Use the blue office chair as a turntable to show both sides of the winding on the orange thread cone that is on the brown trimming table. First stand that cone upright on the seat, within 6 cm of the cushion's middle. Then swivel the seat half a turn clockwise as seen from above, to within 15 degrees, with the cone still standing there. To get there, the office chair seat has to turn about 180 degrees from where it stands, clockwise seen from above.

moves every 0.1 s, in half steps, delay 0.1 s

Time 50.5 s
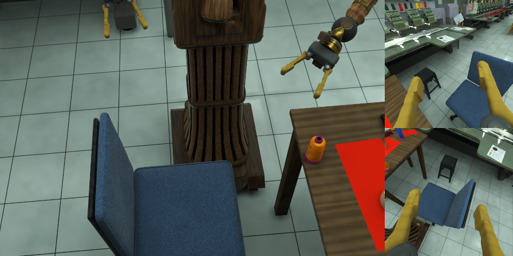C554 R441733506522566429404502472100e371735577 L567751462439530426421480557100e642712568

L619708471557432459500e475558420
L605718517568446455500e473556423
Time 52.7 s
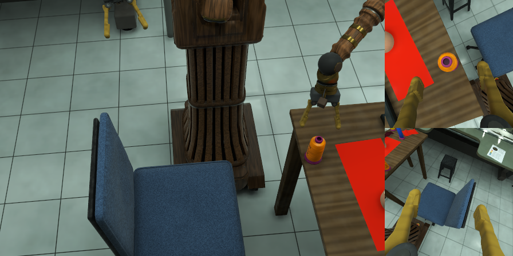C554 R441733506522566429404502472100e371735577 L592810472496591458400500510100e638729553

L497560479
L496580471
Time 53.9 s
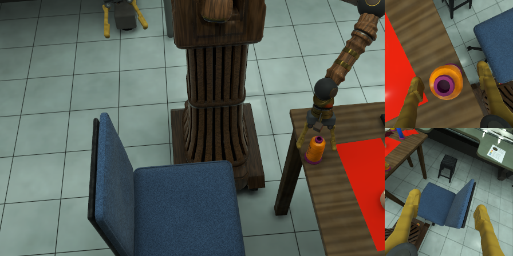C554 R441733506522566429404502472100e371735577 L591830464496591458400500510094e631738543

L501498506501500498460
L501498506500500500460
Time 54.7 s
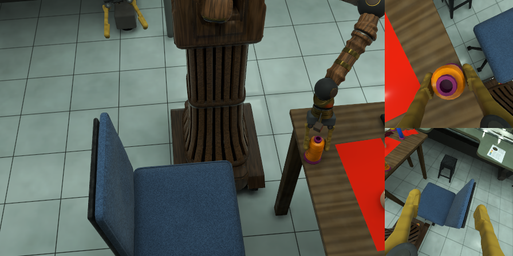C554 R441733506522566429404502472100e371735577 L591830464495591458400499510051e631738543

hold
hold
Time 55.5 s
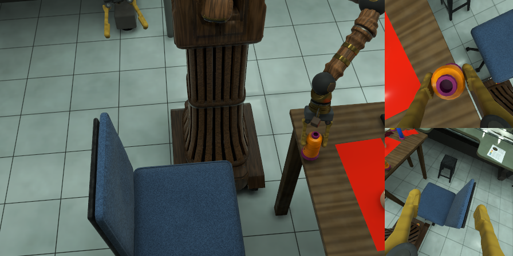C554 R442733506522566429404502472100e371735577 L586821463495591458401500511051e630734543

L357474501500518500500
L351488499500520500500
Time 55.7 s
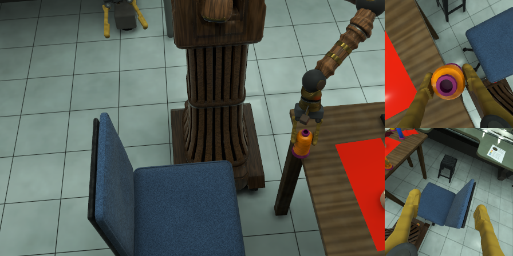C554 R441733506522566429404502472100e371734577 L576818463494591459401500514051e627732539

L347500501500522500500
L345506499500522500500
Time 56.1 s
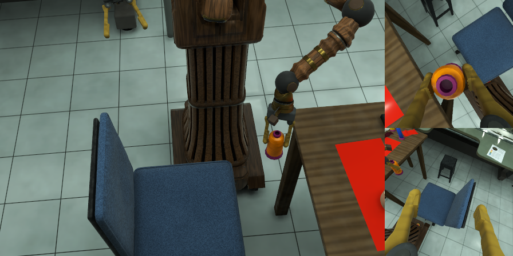C554 R441732506522566429404502472100e371734577 L553818462490591460403500525051e615732529

L348516502499520502500
L348520502500522500500
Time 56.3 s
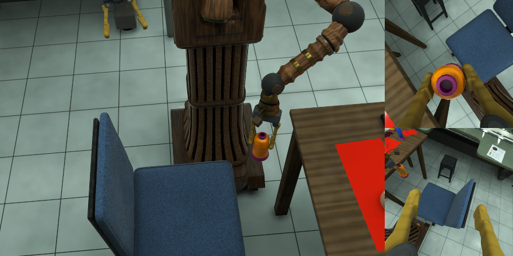C554 R441732506522566429404502472100e371734577 L541819461487591461405500530051e607733524

L347522501498522499500
L347524501498522499500
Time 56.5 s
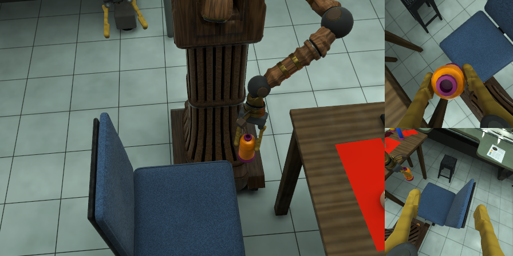C554 R441732506522566429404502473100e371734577 L529821461485591462407500536051e598735520

L348524502499522502500
L351526502499520502500
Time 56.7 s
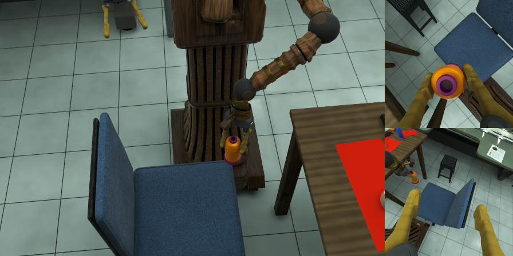C554 R441732506522566429404502473100e371734577 L517823460483591462409500541051e588737517

L351526502499520502500
L353526503499520502500
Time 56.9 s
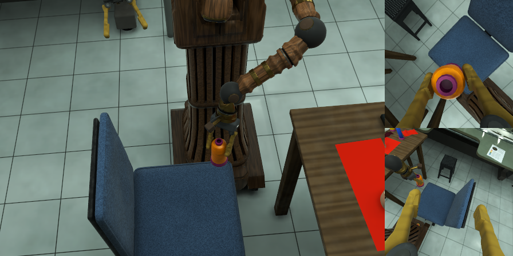C554 R441732506522566429404502473100e371734577 L505825460481591464411500546051e578740516

L363524503499520502500
L378520503497518500500
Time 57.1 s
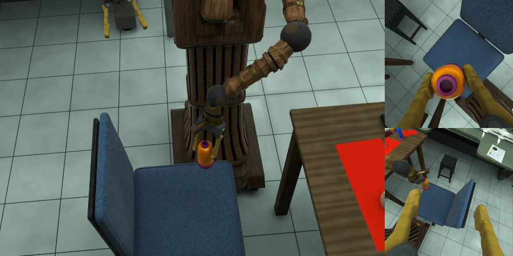C554 R441732506522566429404502473100e371734577 L494828460479591465414500551051e568744516

L405516505
L434510505497508500500
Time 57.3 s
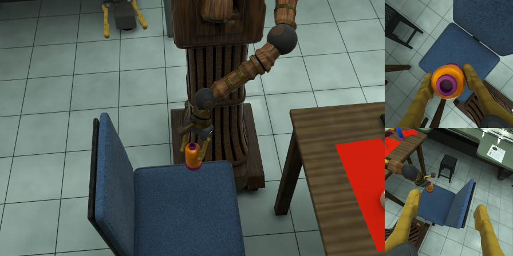C554 R441732506522566429404502473100e371734577 L484830460477591466417500555051e558747517

L462504505
L485498506
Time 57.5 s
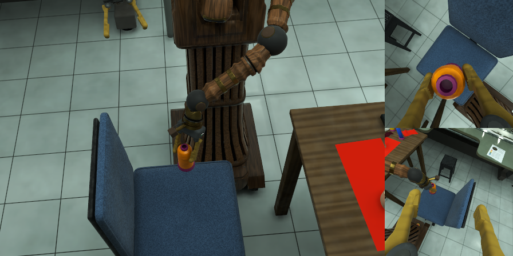C554 R441733506522566429404502472100e371734577 L478831460476591466418500557051e551750519

hold
hold
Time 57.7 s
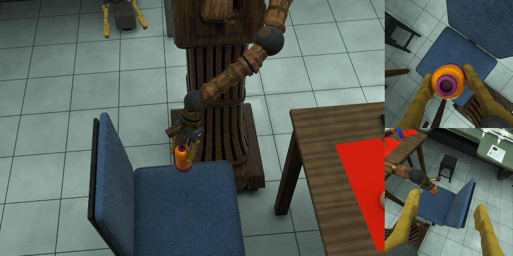C554 R441733506522566429404502472100e371734577 L477831459476591466418500557051e549751520

hold
hold
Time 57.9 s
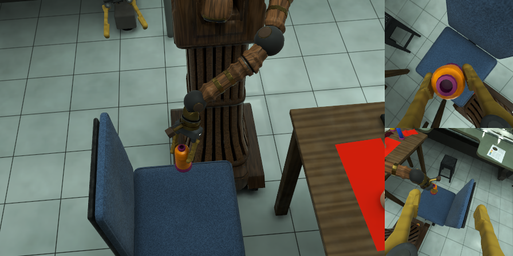C554 R441733506522566429404502472100e371734577 L477831459476591466418500557051e549751520

hold
L503494505
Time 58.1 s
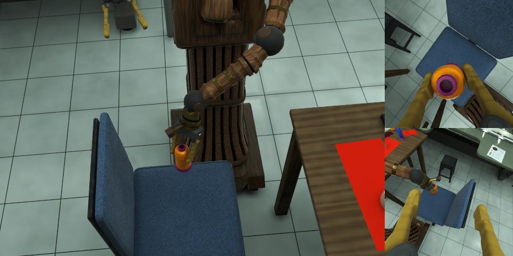C554 R441733506522566429404502472100e371735577 L477831459476591466418500557051e549751520

hold
hold
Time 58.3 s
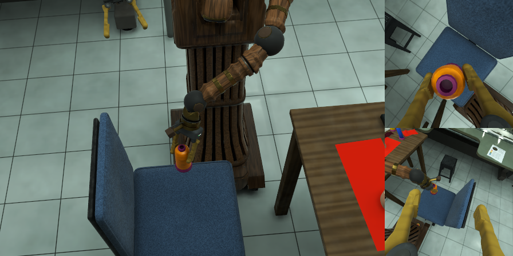C554 R441733506522566429404502472100e371735577 L477831459476591466418500557051e549751520

L504496508
hold
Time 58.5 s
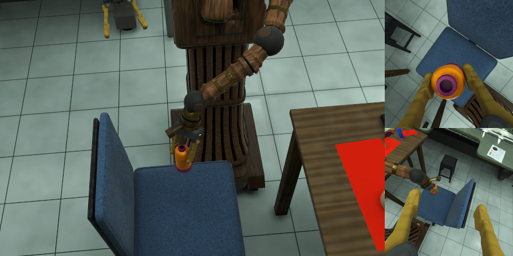C554 R441733506522566429404502472100e371735577 L477831459476591466418500557051e549751520

hold
R502500507 L504496508
R502506507e502486491 L502502507e484532510
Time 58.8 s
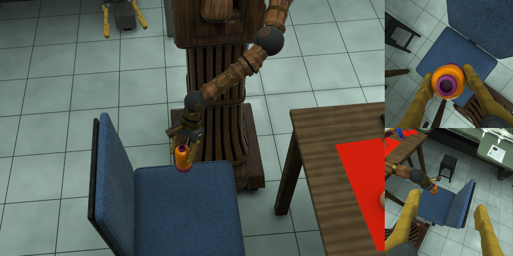C554 R441733506522566429404502472100e371735577 L477831459476591466418500557051e549751520

R501516508e502496491 L502510507e484542510
R501526508e502506491 L502522507e484552510
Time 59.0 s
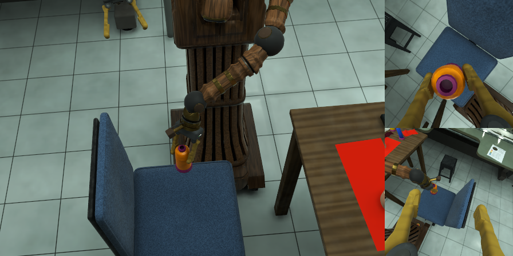C554 R441733505522566429404502472100e371735577 L477832459476591466418500557051e549751520

R501536508e502516491 L504534508e482560509
R504548508e502524491 L504544508e481566510
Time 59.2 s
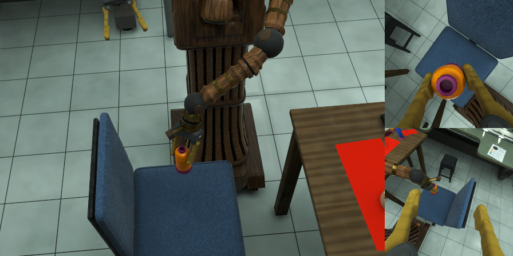C554 R441735505522566429404503473100e371737577 L477834459476591466418500557051e549754520

R504554508e501530493 L504548508e480570512
R504554508e502528494 L501548508e481570510
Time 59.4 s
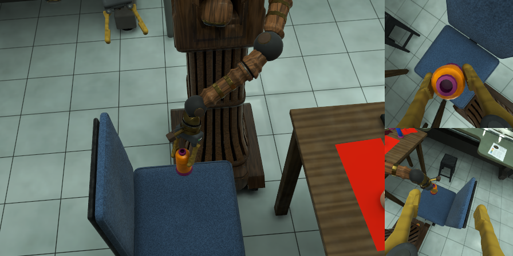C554 R441739505522566429404503473100e371740577 L477838459476591466418500557051e549757520

R504552511e502530494 L502548507e481572510
R505556512e502528494 L502548510e482572509
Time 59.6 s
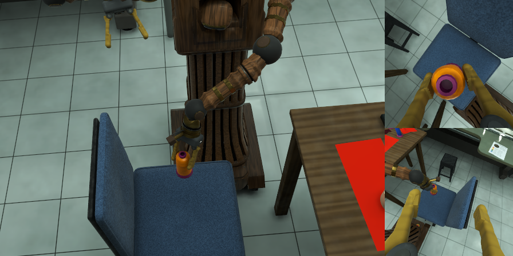C554 R441743505522566428404503473100e371744577 L477842459476591466418500557051e548761520

R505554512e502528491 L504544508e485570509
R507556511e502528491 L504546508e484570510
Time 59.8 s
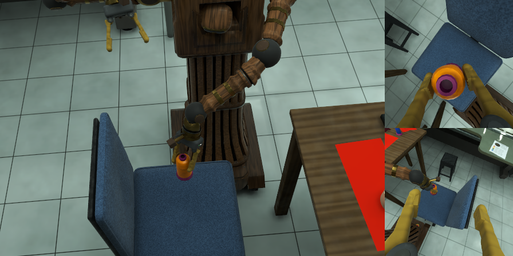C554 R441747505522566428404503473100e371748577 L477846459476591466418500557051e548765520

R505554512e502528491 L504544508e485570509
R505554512e502528491 L504546508e482570509
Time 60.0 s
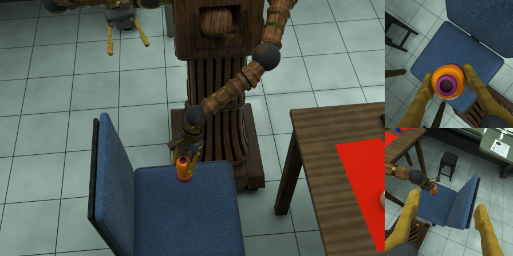C554 R441751505522566428404503473100e371752577 L477850459476591466418500557051e548769520

R505554512e501528493 L502544507e482570509
R505554512e502528491 L502546507e482570509
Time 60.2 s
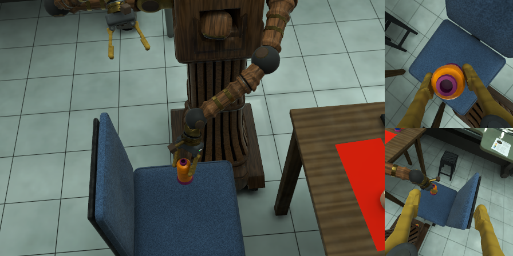C554 R441755505522566428404503473100e371756577 L477854459476591466418500557051e548773520

R507554511e502530491 L501546508e485572509
R507558511e502534491 L502550510e485574509
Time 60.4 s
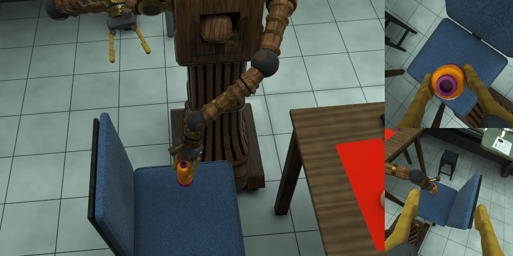C554 R441759505522566428404503473100e371760577 L477858459476591466418500557051e548777520

R505558509e502534491 L504550508e485574509
R504554511e501532493 L504546508e485572509
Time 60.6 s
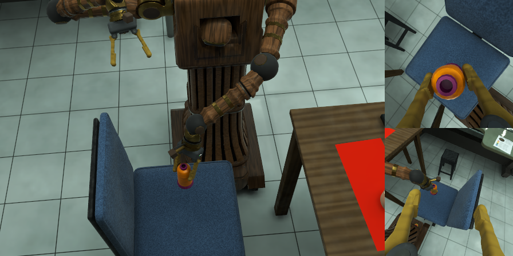C554 R441763505522566428404503473100e371764577 L477863459476591466418500557051e548782520

R504554511e502530494 L504546508e484570510
R504550511e502528494 L504542508e485568509
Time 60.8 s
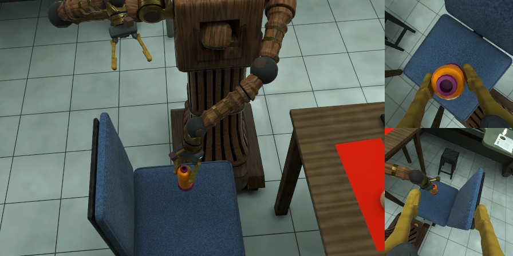C554 R441767505522566428404503473100e371769577 L477867459476591466418500557051e548786520

R505550509e502524494 L502542507e485566509
R505550509e501526493 L502542507e485566509
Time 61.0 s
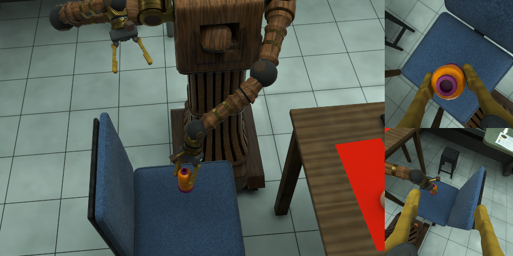C554 R441771505522566429404503473100e371772577 L477870459476591466418500557051e548790520

R507552511e501528493 L502544507e482568509
R505552509e502532491 L502546507e485568509
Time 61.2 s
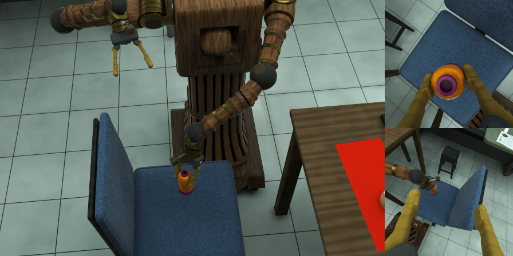C554 R441775505522566429404503473100e371776577 L477874459476591466418500557051e548794520

R504554511e502532491 L502546507e485570509
R504554511e501532493 L504546508e485570509
